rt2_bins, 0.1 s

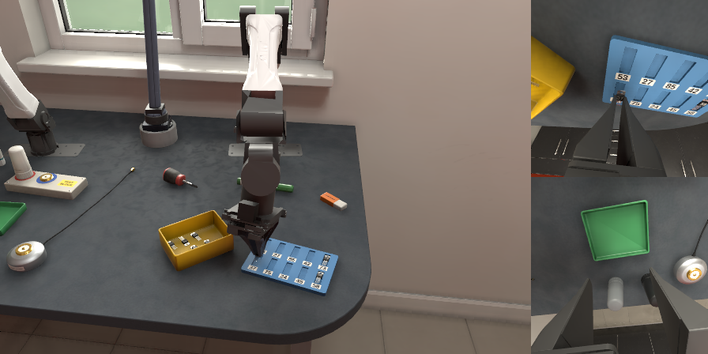R 398 -295 941, -3 2 -100, 5 100 2, 75. L 490 284 853, 32 -12 -94, 37 93 0, 9. Camera 1076 289 1394, -84 1 -55, 1 100 0

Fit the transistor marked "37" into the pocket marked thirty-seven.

0 128 128 128 128 128 128 0 128 128 127 128 128 128 240
